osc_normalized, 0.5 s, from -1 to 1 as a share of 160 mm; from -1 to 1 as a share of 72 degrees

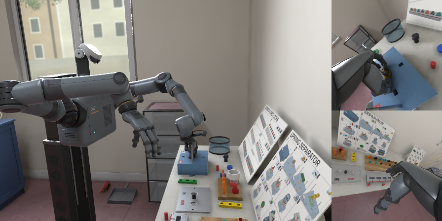R 499 -302 251, -1 0 -100, 90 -44 -1, 96, tips 17 -13 122, 29 106 123, 6 107 125, -18 107 121. L 553 120 54, 2 -2 -100, 14 -99 2, 12, tips 17 -26 108, 26 -65 109, 6 -44 66, -13 -42 59. Base. Camera 885 -1090 573, -35 91 -22, 94 35 -5

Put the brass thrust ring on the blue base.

[0.000, 0.000, 0.000, 0.000, 0.000, 0.000, -1.00, 0.000, 0.000, 0.000, 0.000, 0.000, 0.000, 0.000, 0.000, 0.000, 0.000, 0.000, 0.000, 0.000, 0.000, 0.000, 0.000, 0.000, 0.000, 0.47, 0.007, 0.056, -0.001, 0.008, -0.061, 0.005, 0.000, 0.000, 0.037, 0.001, 0.006, 0.031, 0.000, 0.000, 0.000]
